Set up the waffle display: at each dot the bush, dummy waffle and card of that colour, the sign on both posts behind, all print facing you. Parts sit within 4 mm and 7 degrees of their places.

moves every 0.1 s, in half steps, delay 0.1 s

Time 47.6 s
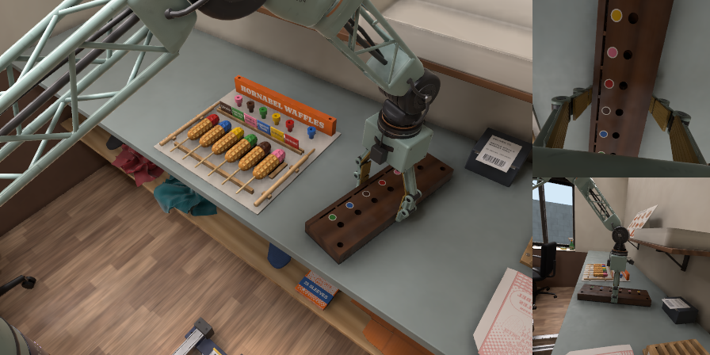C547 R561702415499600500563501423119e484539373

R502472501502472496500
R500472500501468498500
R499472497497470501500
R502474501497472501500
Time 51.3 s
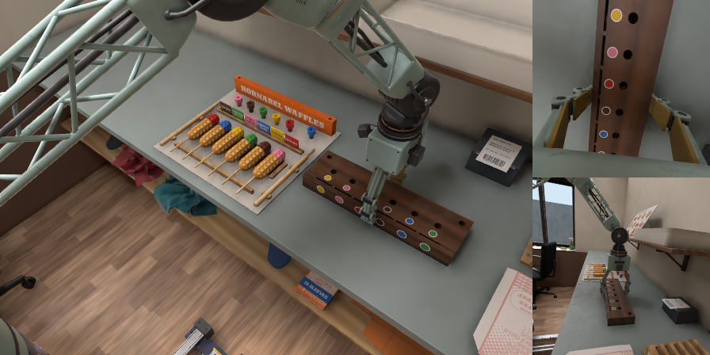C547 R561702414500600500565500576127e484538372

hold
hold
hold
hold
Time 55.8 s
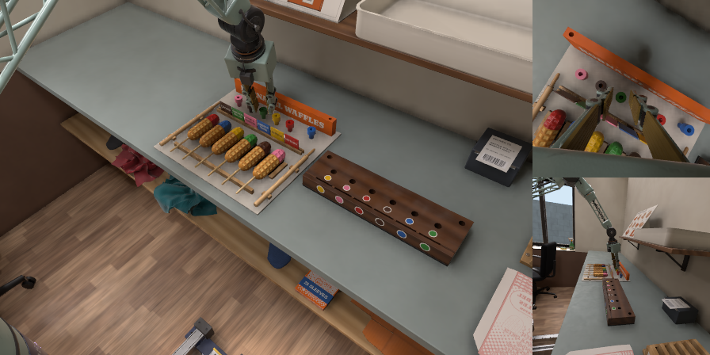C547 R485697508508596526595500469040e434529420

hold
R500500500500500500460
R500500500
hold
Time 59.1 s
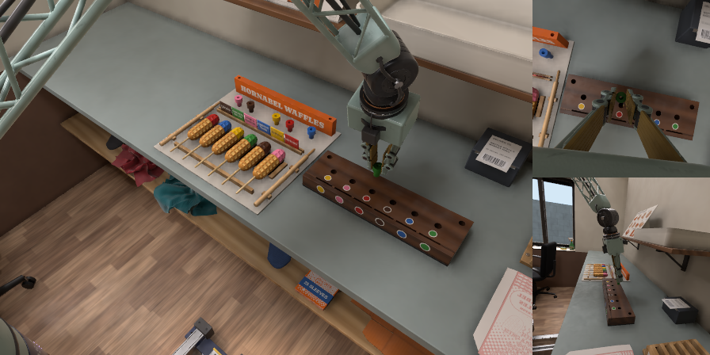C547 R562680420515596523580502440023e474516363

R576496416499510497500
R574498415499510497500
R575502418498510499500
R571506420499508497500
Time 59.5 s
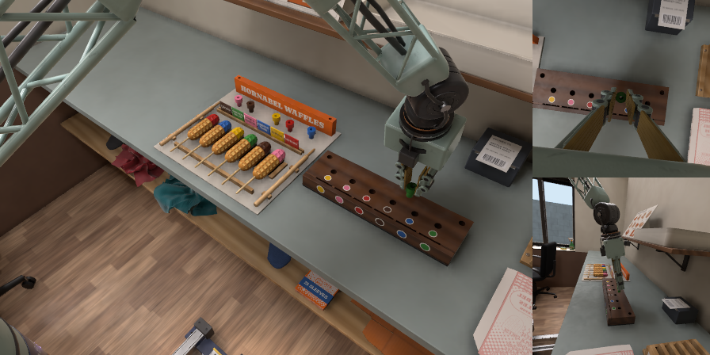C547 R578679402516596522576502435023e482520352

R561516433497506497500
R546526448499506497500
R526532472
R509530489
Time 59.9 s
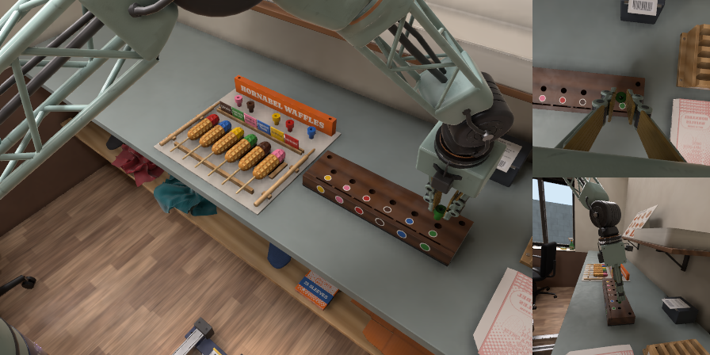C547 R588684391517596521574502432023e488526345

R501518498
hold
hold
hold
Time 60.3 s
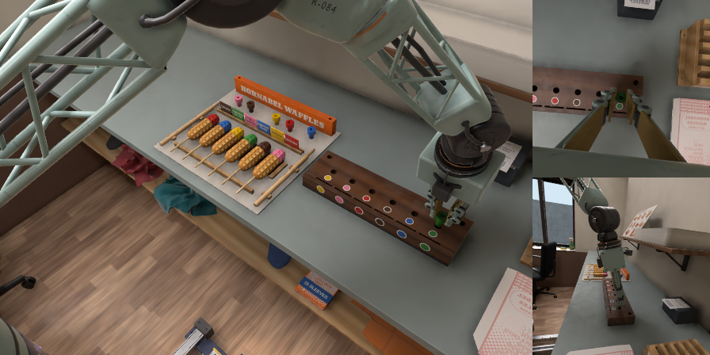C547 R588686390518596521574501432023e489527346

R501506503498500499500
R501508503
R501510503
R500508500
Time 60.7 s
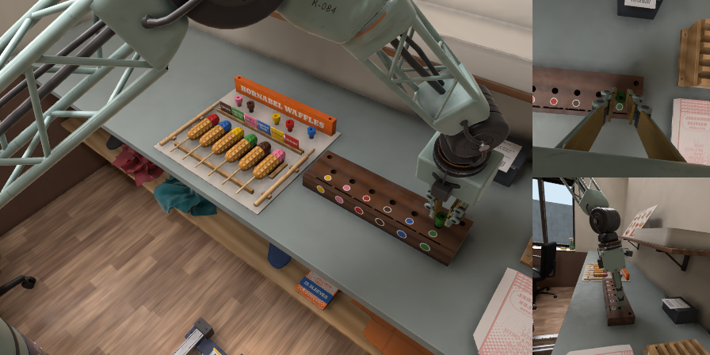C547 R588688391518596520574500432023e489528346

R500508500
R500508500
R500506500
hold
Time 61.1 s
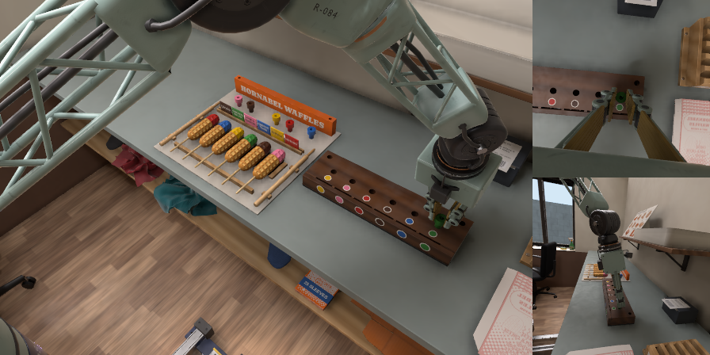C547 R588689391518596520574500432023e490529347

hold
hold
R500506500
R500514500
R500516500
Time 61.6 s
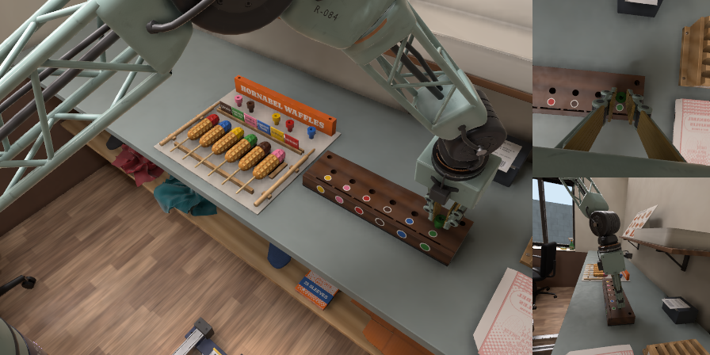C547 R588691391518596520574500432023e490530347

R500512500
R500508500
R500506500500498500500
R500506500500484500500
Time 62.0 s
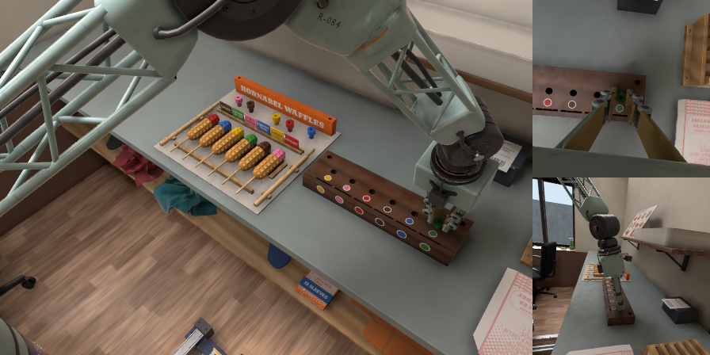C547 R588693391518596520574500432023e491531347

R500504500500470500500
R500502500502462501500
R500502500502460501500
R502502501500460500500
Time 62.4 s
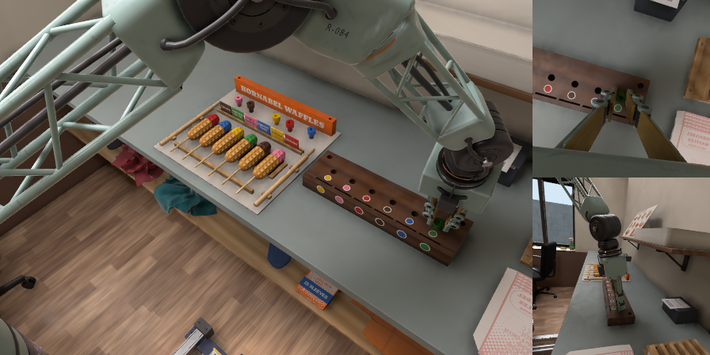C547 R588693391512596524589501454023e493534344

R502502501500464500500
R502502501501478498500
hold
R500498500
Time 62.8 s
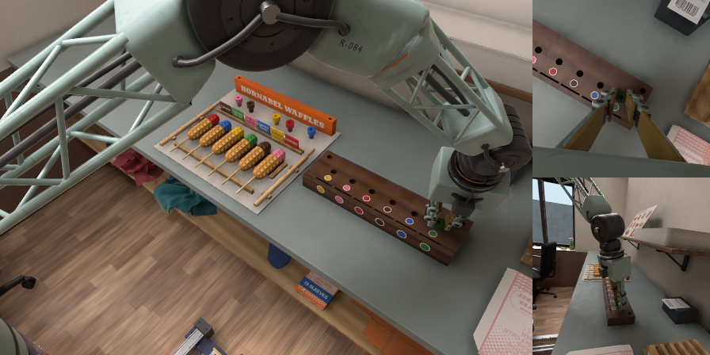C547 R588693391508596527595500469023e495536343

R500496500
hold
hold
R500494500500500500513
hold
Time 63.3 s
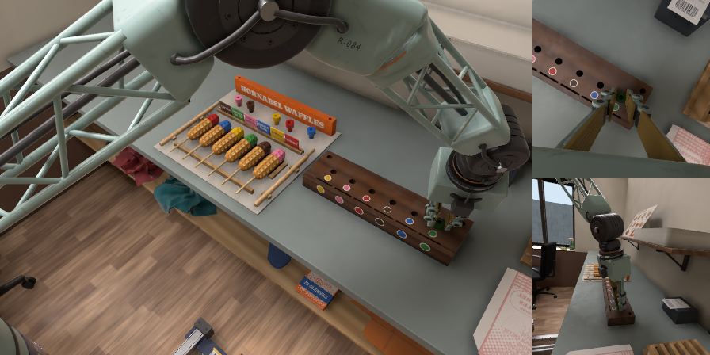C547 R588693391508596526595500469023e494535343

R500496500
hold
hold
hold
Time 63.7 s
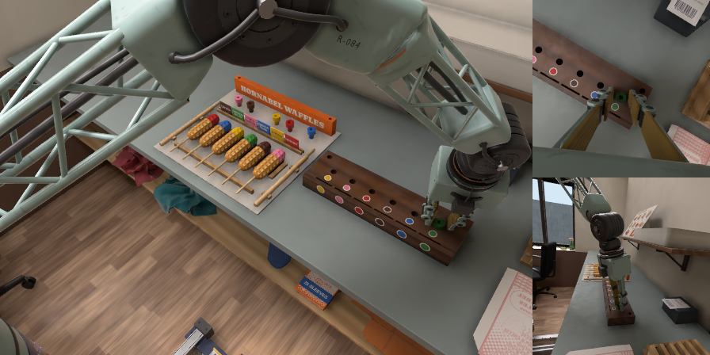C547 R588692391508596526595500469036e494535343

R500480500500500500504
R498460504
R485448518
R473454536
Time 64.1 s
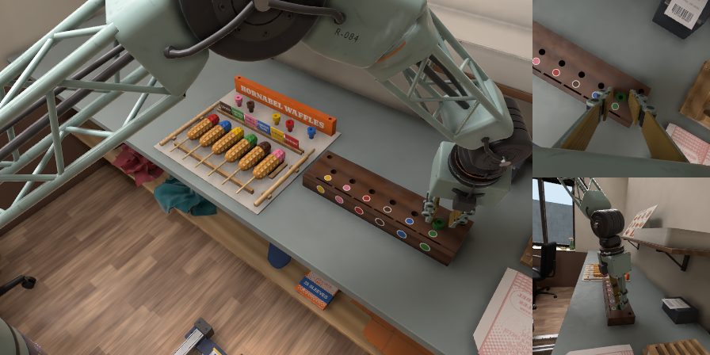C547 R588687391509596526595500469040e492530343

R455468561
R443484577
R438496584
R436498583
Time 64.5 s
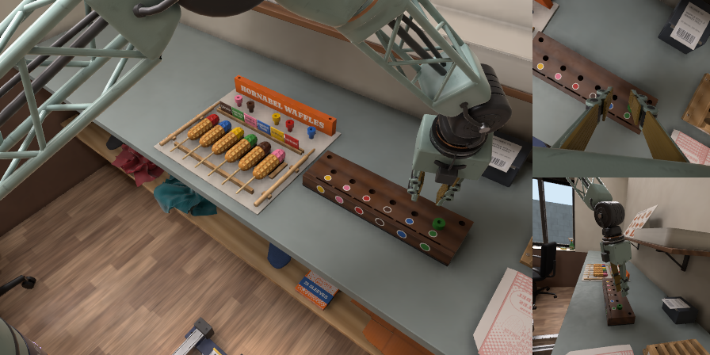C547 R580681403509596526595500469040e486525350

R436498583
R438498584
R436500583
R438502584
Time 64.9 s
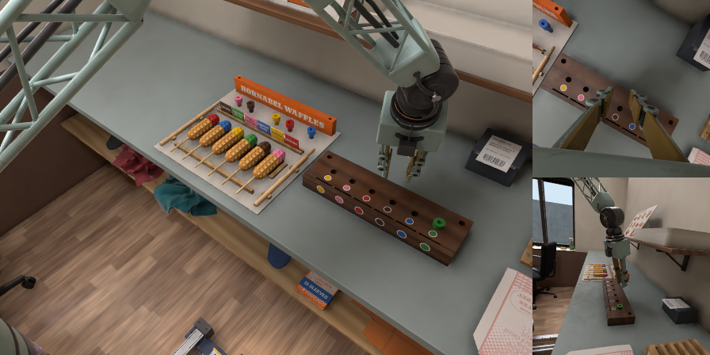C547 R566681421509596526595499469040e479521361

R438500584
R436500583
R436498583
R438498584
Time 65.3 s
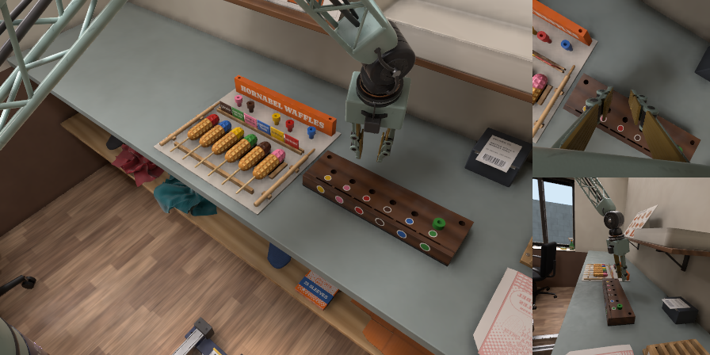C547 R553681439509596525595499469040e471519373

R439500582
R436500583
R436500583
R436500583
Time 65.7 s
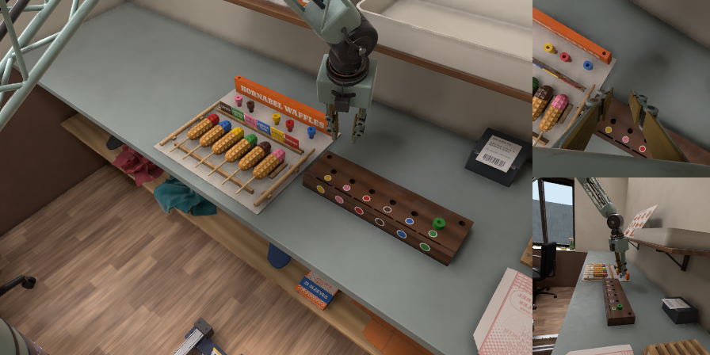C547 R538681459509596525595499469040e461519387

R439504582
R443508577
R453518564
R465528548
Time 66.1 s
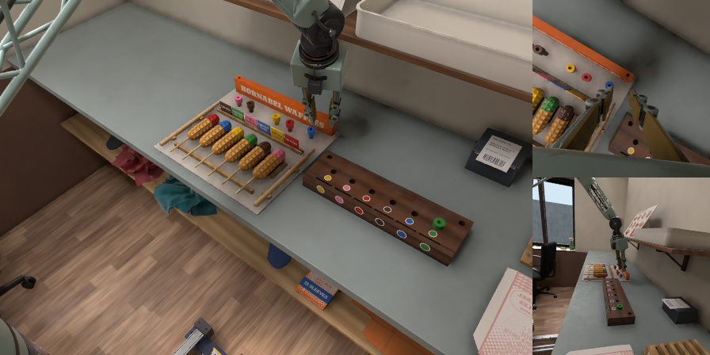C547 R525682477509596525595499469040e454521397

R479532526
R491528511
R499514502
hold
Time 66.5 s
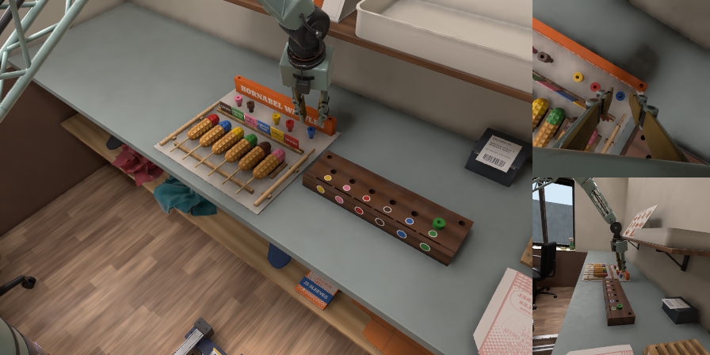C547 R521688482509596525595500469040e454525401

hold
hold
hold
R498514499
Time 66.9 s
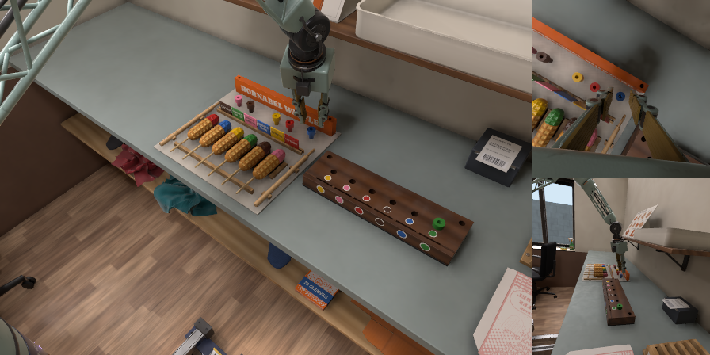C547 R521688482508596526595500469040e454525400

R498530499
R500538500
R500532500
R500522500
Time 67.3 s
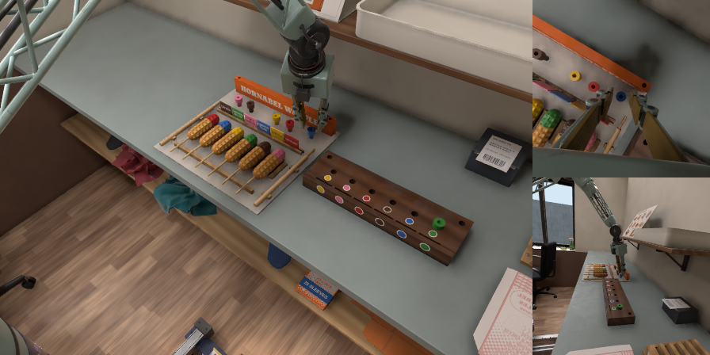C547 R521694482508596526595500470040e456529402

R500516500
hold
R500504500
hold
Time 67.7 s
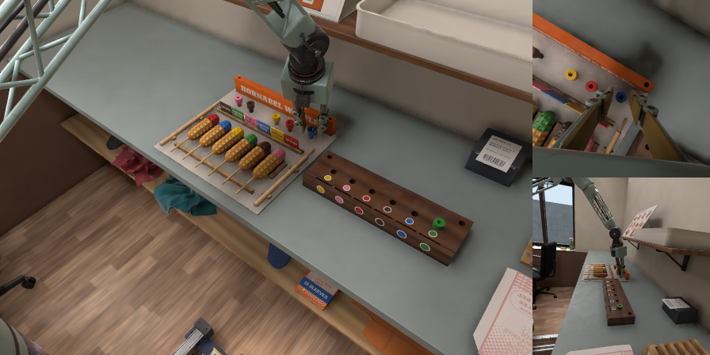C547 R521697482508596526595500469040e456530403

R500502500500500500460
hold
hold
hold
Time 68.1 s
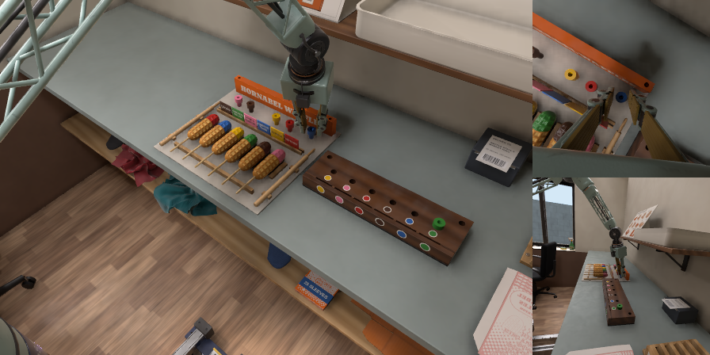C547 R521697482508596526595500469024e456530403

hold
hold
hold
hold
R500484500
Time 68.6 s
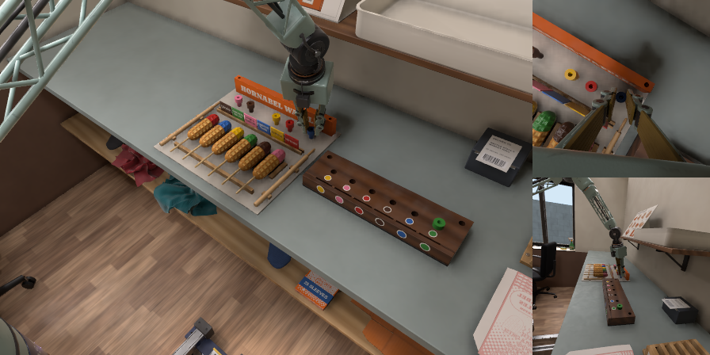C547 R521697482508596526595500469023e456530403

R501464498
R507448490500502500500
R516446479
R534456454499506502500
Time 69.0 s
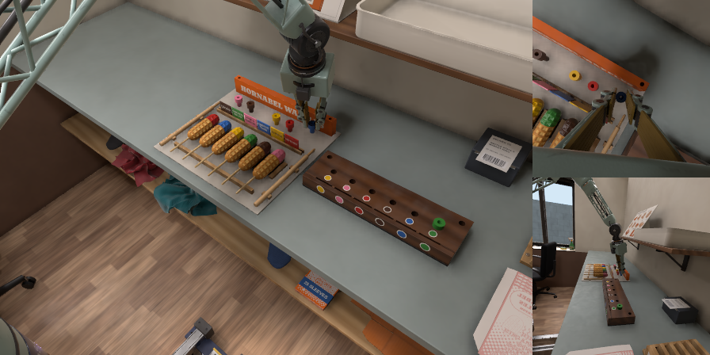C547 R523688479509596526595499468023e455524399

R549470430499510502500
R559484415499512502500
R560490413499512502500
R561492414500514500500
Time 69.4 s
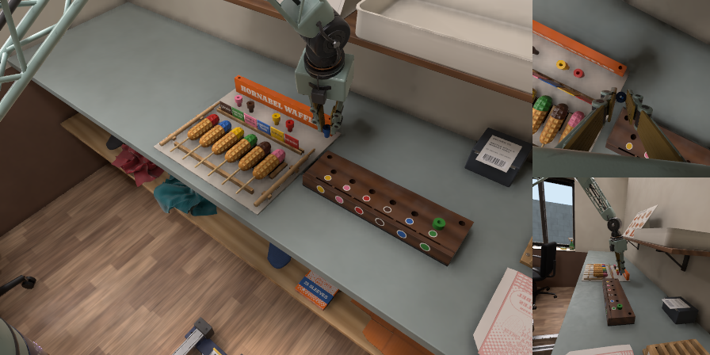C547 R533683465510596526592501462023e459520391

R561492414498514499500
R561494414498514499500
R561494414498514499500
R561494414498514499500
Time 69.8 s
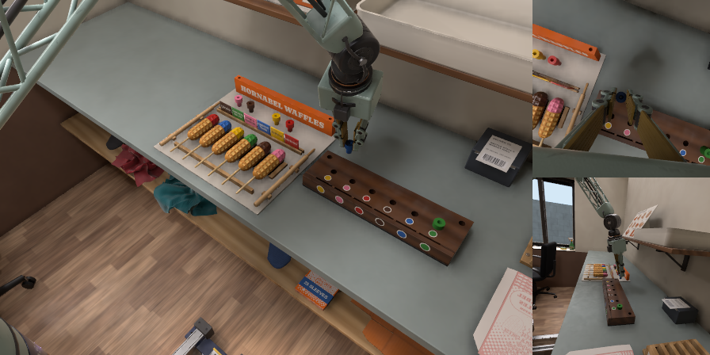C547 R547682444512596525588501452023e467517377

R561492414498514499500
R561494414498516499500
R560494413498516499500
R560494413498514499500
